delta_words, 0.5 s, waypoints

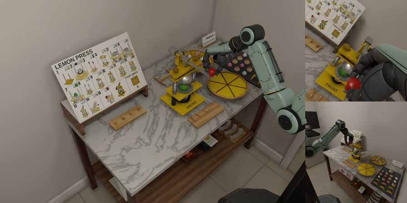R 265 804 997, -3 100 -1, -69 -1 72, 23, tips 20 35 148, 30 77 150, 8 77 149, -13 52 67. Base. Camera 1116, -1 71 70, 100 1 0

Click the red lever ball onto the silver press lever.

R left 1 down 12 tipaway 0 close 15t503531489i498483494m500487495r500500500 B500500500
